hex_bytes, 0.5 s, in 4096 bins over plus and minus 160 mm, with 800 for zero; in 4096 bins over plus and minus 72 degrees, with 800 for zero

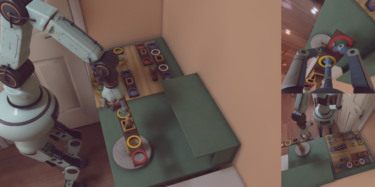R -135 904 694, 5 100 -3, 95 -4 30, 23, tips 0 -17 145, 18 10 145, -19 11 146. Base. Camera 1130, -3 76 65, 100 4 0

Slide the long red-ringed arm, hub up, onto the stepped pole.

80F7EB9C4800800800F068007F38047F380D80080080F800800800800
